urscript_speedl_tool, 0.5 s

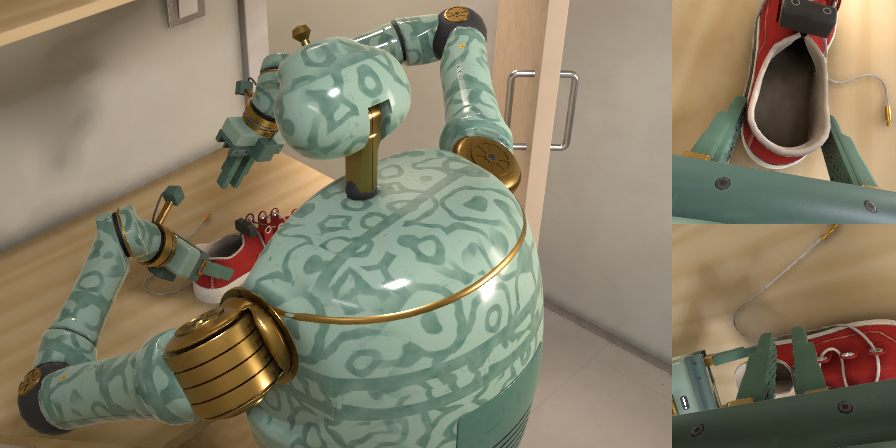R -192 887 1405, -47 88 0, 66 35 66, 15. L -221 982 1296, 52 67 53, 71 1 -71, 63. Base. Camera 1041, -1 57 82, 100 1 0

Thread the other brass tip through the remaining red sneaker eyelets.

speedl(in_tool([0.127, 0.063, 0.088, -0.56, -0.09, 1.26]), a=5) # right
rq_move(219) # right
speedl(in_tool([0.000, 0.000, 0.000, 0.00, 0.00, 0.00]), a=5) # left
rq_move(131) # left
set_base([0.000, 0.000, 0.000])
